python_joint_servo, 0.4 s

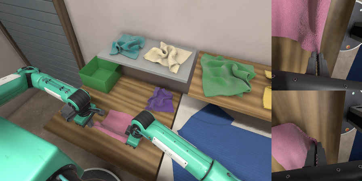R joints 54 60 -76 134 -106 77 -21, 361 -187 107, -9 25 -96, -100 -6 7, 3. L joints 63 27 -86 128 67 -97 8, 356 45 113, -3 -1 -100, -100 1 3, 4. Torso joints 688. Base. Camera 119 -328 808, 60 27 -75, 41 -91 -1
right.servo_j([0.934, 1.043, -1.332, 2.347, -1.853, 1.344, -0.374])
right.gripper.move(0.003)
left.servo_j([1.092, 0.473, -1.504, 2.235, 1.162, -1.693, 0.143])
left.gripper.move(0.004)
torso.move(0.688)
base.move(0.000, 0.000, 0.000)

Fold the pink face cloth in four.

right.servo_j([0.982, 1.002, -1.317, 2.222, -1.712, 1.366, -0.333])
right.gripper.move(0.002)
left.servo_j([1.122, 0.472, -1.462, 2.111, 1.309, -1.673, 0.031])
left.gripper.move(0.000)
